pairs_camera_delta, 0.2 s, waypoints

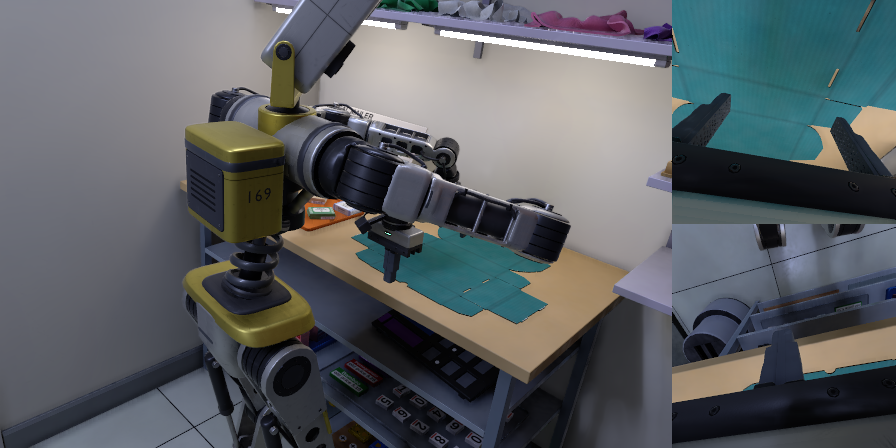R 115 111 1180, -8 91 40, -68 -34 65, 0. L 287 1 1459, 10 83 54, -67 -35 66, 110. Base. Camera 660, 8 -91 -40

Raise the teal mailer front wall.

R: position x=-12 y=+34 z=+18 rotation rx=+0.0 ry=+0.4 rz=+0.2 grip=+1 | L: position x=-5 y=+37 z=+12 rotation rx=+0.0 ry=+0.2 rz=+0.0 | base forward=+0 left=+0 turn_left=+0.0
